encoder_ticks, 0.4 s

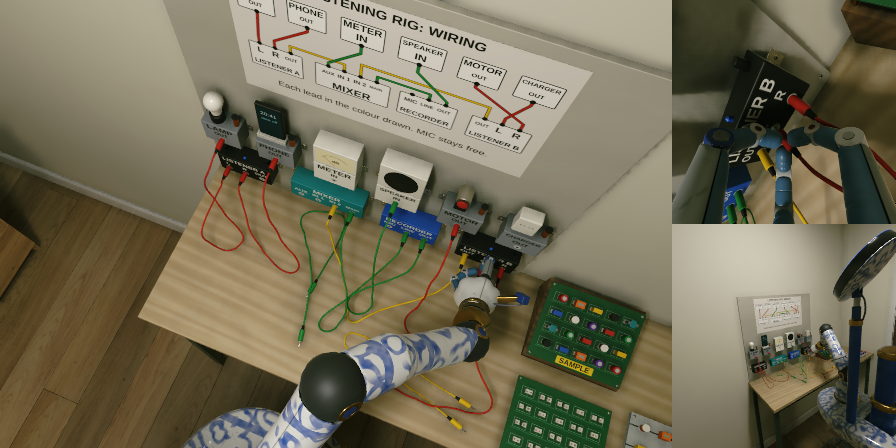R joints 12 38 -27 99 102 37 69, 668 -261 111, 80 -2 -60, -60 3 -80, 9, tips 0 -11 133, 11 6 133, -12 7 134. Torso joints 461. Base. Camera 199 -92 1282, 35 13 -93, 38 -92 1
2187,2477,1740,3169,3207,2467,2839,9,0,-11,133,11,6,133,-12,7,134,461,0,0,2048

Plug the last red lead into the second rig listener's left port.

2187,2482,1741,3160,3208,2465,2843,0,0,-10,132,0,3,126,0,1,126,461,0,0,2048
